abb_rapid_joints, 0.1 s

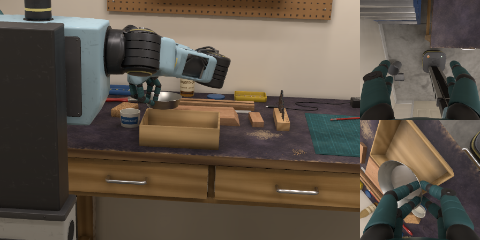R joints 67 42 -70 108 -129 104 100, 513 -204 135, 30 -27 -92, -67 62 -40, 0, tips 18 -7 129, 19 6 130, -19 6 130, -19 -6 130. L joints 120 63 -91 108 -68 110 -42, 410 275 339, 0 0 -100, 0 -100 0, 112, tips 19 66 131, 19 -66 131, -19 -66 131, -19 66 131. Torso joints 734. Camera -1311 -427 646, 95 6 -30, 8 -100 3
T_ROB_R: MoveAbsJ [67.4,41.6,-69.7,108.0,-128.5,104.3,100.0], vmax, fine, tool0;
T_ROB_R: g_MoveTo 0.0;
T_ROB_R: Set_thumb [17.9,-6.9,129.2];
T_ROB_R: Set_index [18.6,5.5,129.9];
T_ROB_R: Set_middle [-18.6,6.0,130.5];
T_ROB_R: Set_ring [-18.6,-6.3,130.5];
T_ROB_L: MoveAbsJ [120.4,63.1,-91.4,107.6,-68.3,109.9,-41.9], vmax, fine, tool0;
T_ROB_L: g_MoveTo 111.7;
T_ROB_L: Set_thumb [18.5,66.1,131.0];
T_ROB_L: Set_index [18.6,-66.1,131.0];
T_ROB_L: Set_middle [-18.6,-66.1,131.0];
T_ROB_L: Set_ring [-18.6,66.1,131.0];
Set_torso [733.7];

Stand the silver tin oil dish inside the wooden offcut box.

T_ROB_R: MoveAbsJ [67.0,47.3,-67.6,104.2,-128.0,103.9,100.6], vmax, fine, tool0;
T_ROB_R: Set_thumb [18.8,15.9,114.3];
T_ROB_R: Set_index [18.6,-30.3,101.5];
T_ROB_R: Set_middle [-19.6,-31.9,99.5];
T_ROB_R: Set_ring [-19.6,30.8,100.4];
